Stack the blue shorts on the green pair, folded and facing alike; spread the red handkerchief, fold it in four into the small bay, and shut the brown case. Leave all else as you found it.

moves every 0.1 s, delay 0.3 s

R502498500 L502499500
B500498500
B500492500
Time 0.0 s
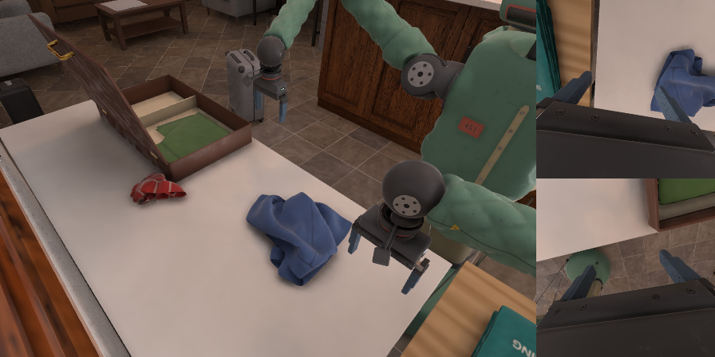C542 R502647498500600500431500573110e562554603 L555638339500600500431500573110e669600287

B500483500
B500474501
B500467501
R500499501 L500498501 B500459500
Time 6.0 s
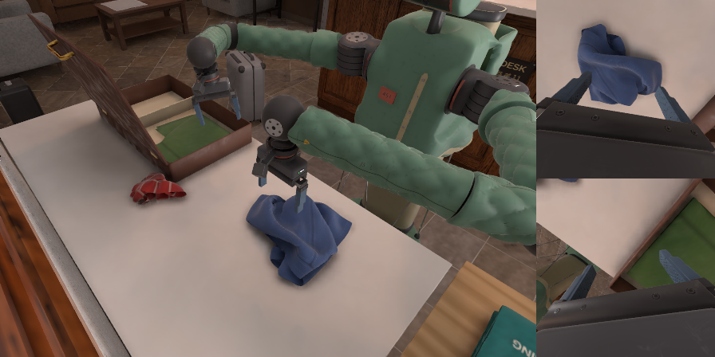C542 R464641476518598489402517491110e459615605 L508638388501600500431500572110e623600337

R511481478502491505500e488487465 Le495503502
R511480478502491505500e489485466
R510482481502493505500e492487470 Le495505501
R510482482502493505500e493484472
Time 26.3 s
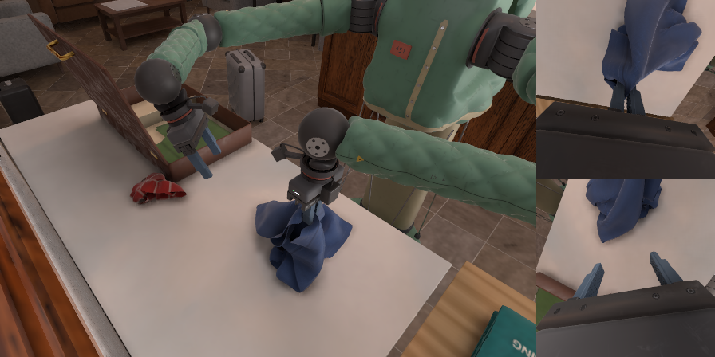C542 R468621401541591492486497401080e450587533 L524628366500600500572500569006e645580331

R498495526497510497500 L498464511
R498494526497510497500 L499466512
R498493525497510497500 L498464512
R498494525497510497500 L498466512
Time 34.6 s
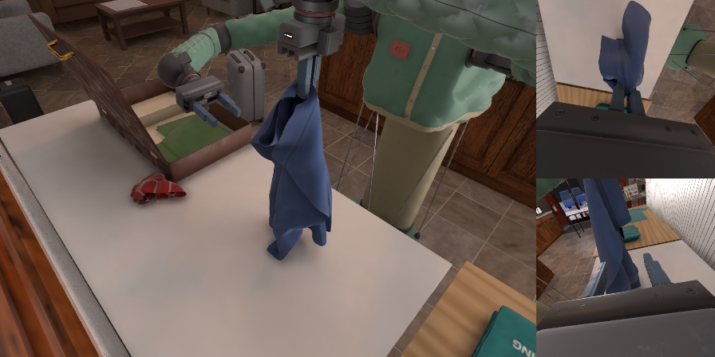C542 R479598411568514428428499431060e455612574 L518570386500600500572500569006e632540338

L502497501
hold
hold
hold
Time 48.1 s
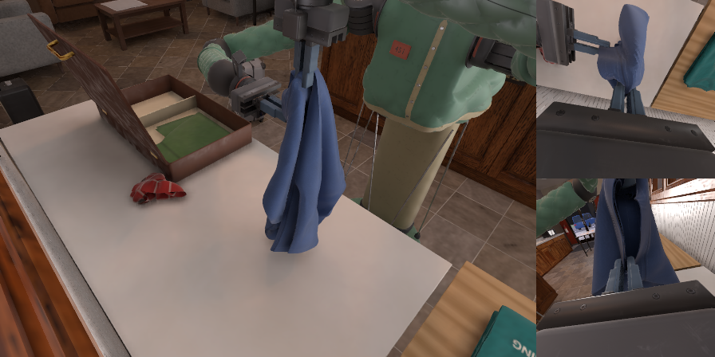C542 R512588398569504428428500431009e455616558 L516564385500600500571500430006e630538339

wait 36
R496494505502500502500 L502501500500492500500
R491489510505500505500 L502504500500485500500
R488486512506500506500 L502505500500482500500
R489486512507500506500e493472506 L502505501500481500500e498501500
R488487511507500507500e494472505 L502506500500481500500e498500501
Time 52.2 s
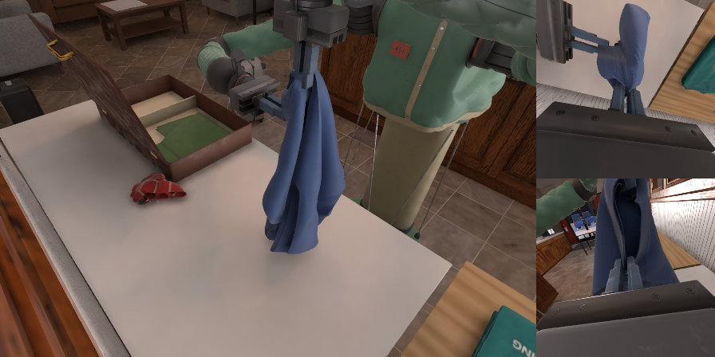C542 R509586400569510428427500431009e453612560 L516565384500600500580500440006e630538339

R489486511507500507500e495475503 L502505500500482500500
R490487509507500507500e496479500 L502506500500483500500
R491486508507500507500e496478499 L502506500500483500500
R493488507507500506500e496479498 L502506500500484500500
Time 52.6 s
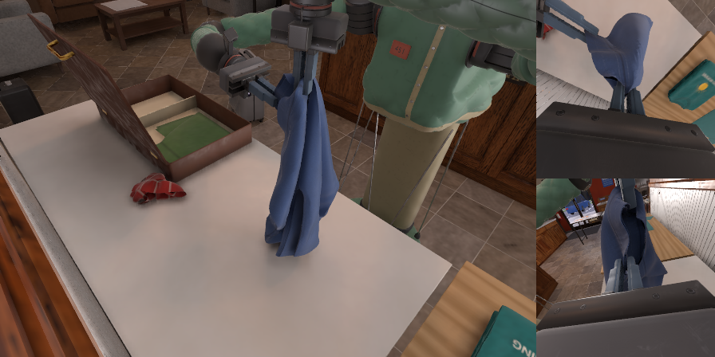C542 R505581404567521429428500431009e451600564 L516568384500600500592500460006e631537339

R494487506507500506500 L502506500500485500500
R495488505506500506500 L502506500500486501508
R497488503506500507500 L502507499500486501515
R497489503507500507500 L503507498501487500500
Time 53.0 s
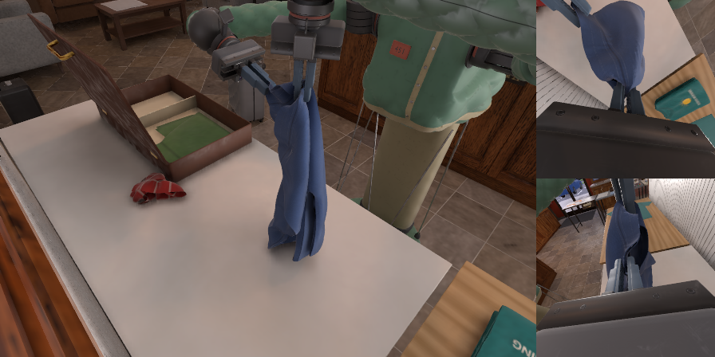C542 R501577407565534432427500431009e449590566 L516572385500600499599500483006e632537339

R498489502507500507500 L505507498501488500528
R498489502507500506500 L506507497500489500500
R498488502507500506500 L506508496500489500516e502503498
R498488502507500506500 L506507495500489500500
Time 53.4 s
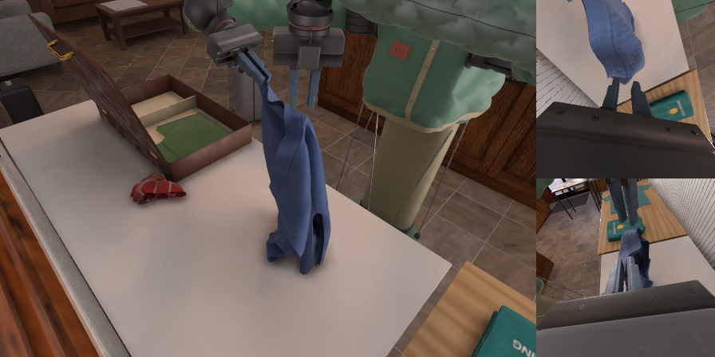C542 R499573409561546436428500431008e449582564 L516575384500600500600500501041e633538338

R499489502507500507500 L507507494500489500500
R499488501507500507500 L509507493500489501500
R499487500507500507500 L511506491501489501500
R500487500507500507500e500479483 L516505486503488502500
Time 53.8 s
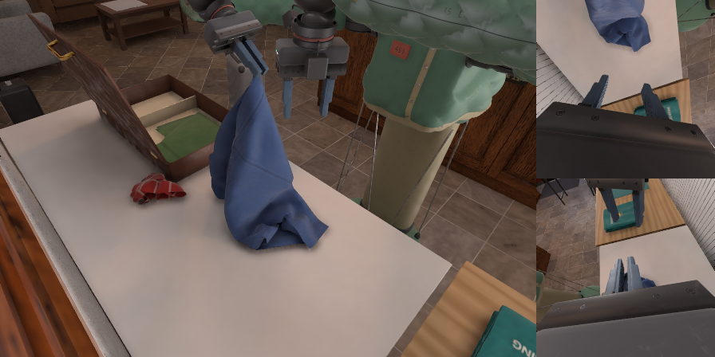C542 R497569410557557441428500431008e448574561 L518579382500600500598500518057e636539337

R500487501507500507500 L521505481505487504503
R500485501507500507500 L528504476507486506500e538518489
R500486501508500507500 L531504474508487506500e543518490
R499485501508500508500 L531504474510488507500e546521491
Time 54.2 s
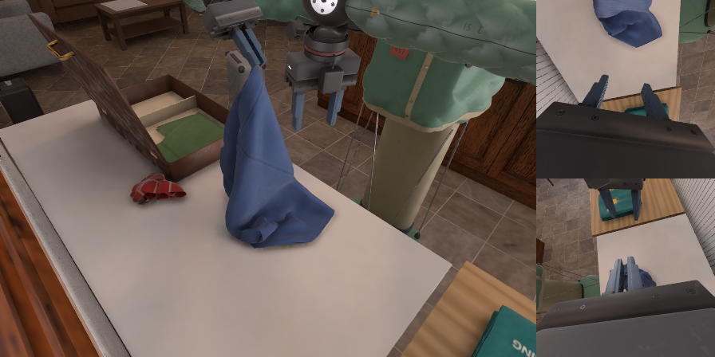C542 R496564410550570448428500431008e448565557 L525582375495600504593503537058e645542334

R499486501508500507500 L530504474512488508500e547525493
R499487501507500507494 L527504477513489508500e544525495
R499488501507500507500 L522505481513490508500
R499486502507500507500 L514505488513492508500
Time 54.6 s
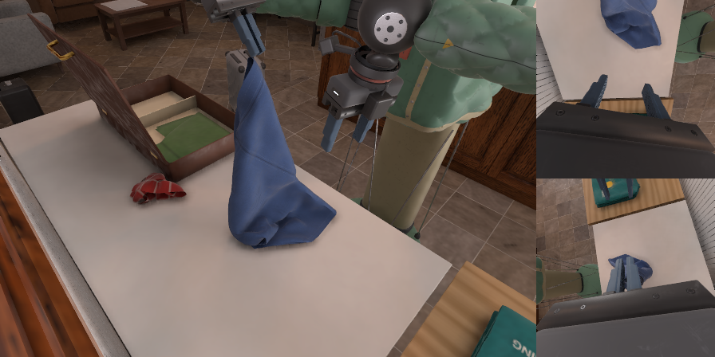C542 R495559410543579455428500431006e449556552 L536584365485598515585505552060e667550331

R499487503507500507500 L508508494513494508500
R499489502506500506500 L502510500511496507500
R500494502
hold
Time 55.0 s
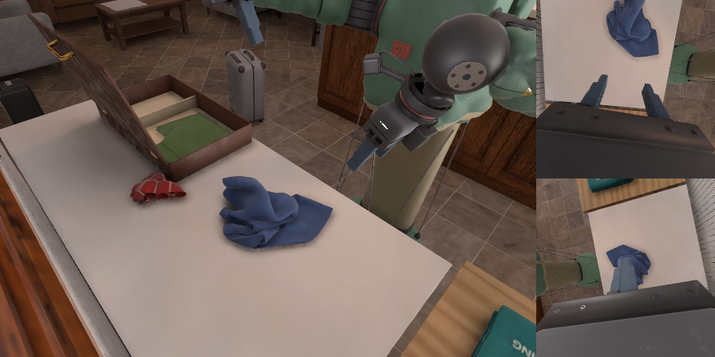C542 R495554410534587464428500431000e450548547 L543587359471591531578504563060e683559330

L499498503500500501500
hold
hold
R501498501
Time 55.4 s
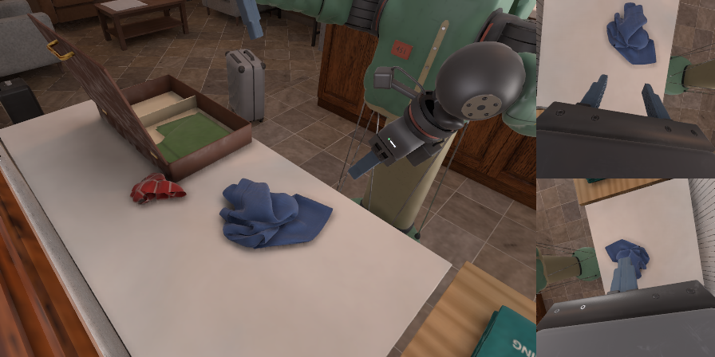C542 R494553410532588466428500431000e451546545 L543589359466588535576504565060e686562330

hold
R500499502
hold
hold
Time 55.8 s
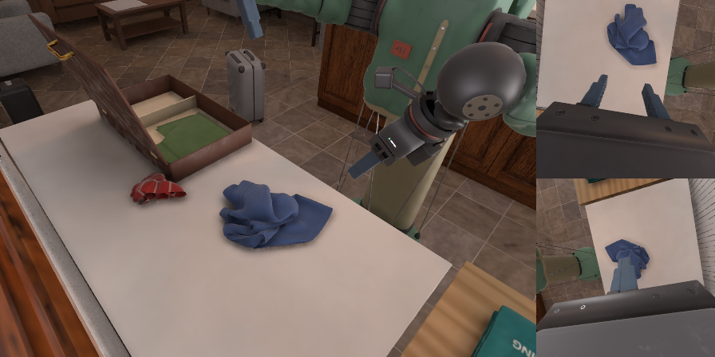C542 R495553410532589466428500431000e451546545 L543589359466587535576504564060e686562330

hold
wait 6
R495518508501500501510
R490538514501500501518
R487550518501500501500e495527518
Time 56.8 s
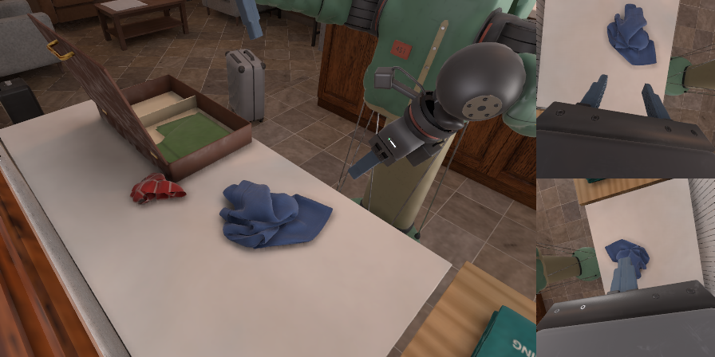C542 R494553410532588466428500431000e451546545 L543589359466587535576504564060e686562330

R486549518501500502515e496524518
R487547518502500502500e497522516
R488548517502500502509e498522514
R488549516502500502500e499522513
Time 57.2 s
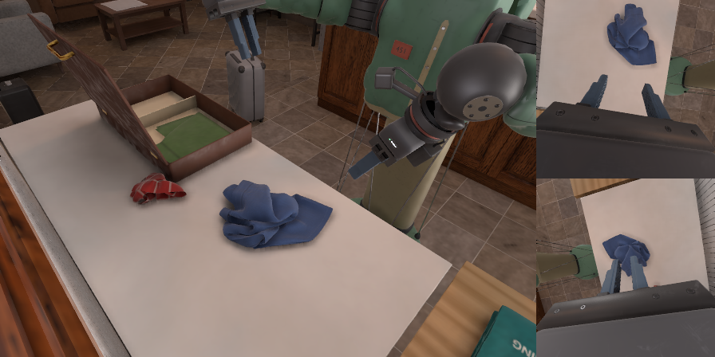C542 R490571416530590468428500431027e449555553 L543589359466588535576504564060e686562330

R488548517502500501509e499523514
R487548517502500501500e499524514
R487547517502500502509e500521512
R488548517502500502500e500520512
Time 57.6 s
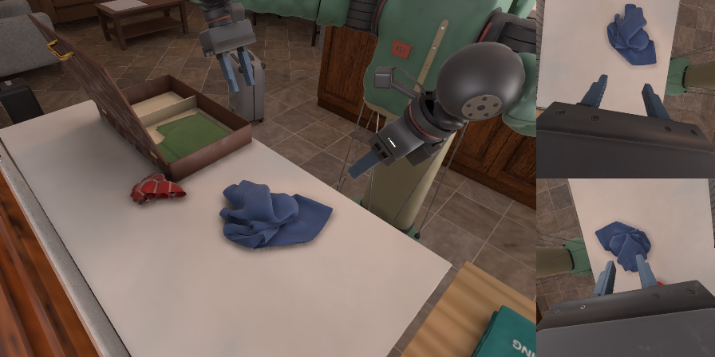C542 R485589421528591470428500431045e449563562 L543589359466587535576504564060e686562330

R488546516502500502509e501520511
R488546516e501517510
R488550517502500502509
R488545516
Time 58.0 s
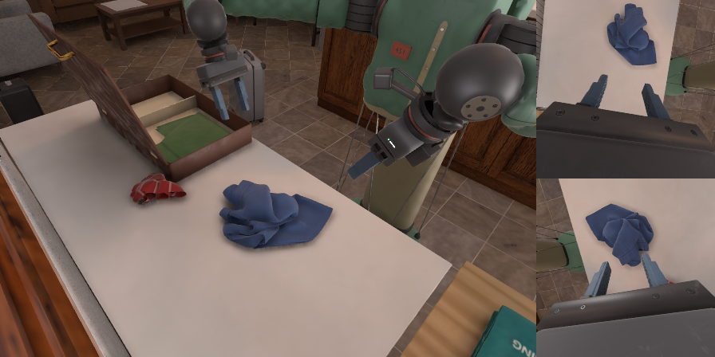C542 R479609428527592473428500431063e449570569 L543588359466588535576504564060e686561330

R489548517502500502509
R488547516e502518507
R487548516502500502509e502516505
R487548517502501502500e502516505
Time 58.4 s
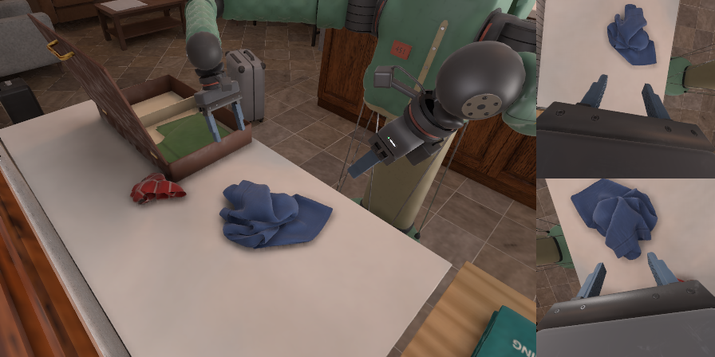C542 R474630434524594475428500431081e450579575 L543589359466588535576504564060e686562330

R489543515e502516504
R494528510501500501500e500510499
Re499503495
hold
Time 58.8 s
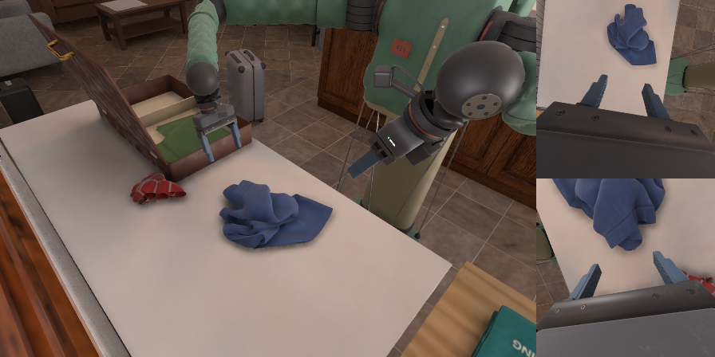C542 R469650441522595477427500431090e451585580 L543589360466588535576504564060e686562330

hold
R501499501
hold
hold
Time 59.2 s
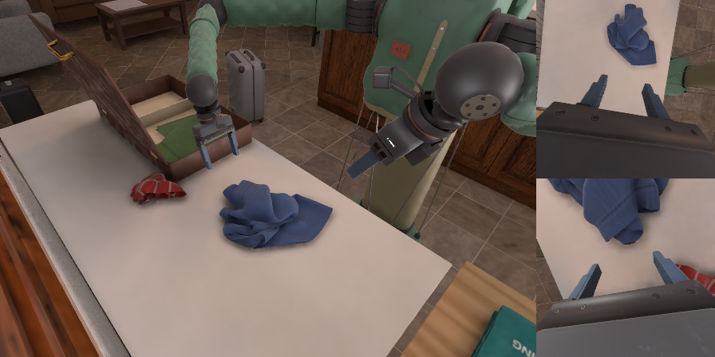C542 R467655442522595478428500431090e451585580 L543589359466588535576504564060e686562330

R499498501
hold
hold
hold
R505499501499507496495
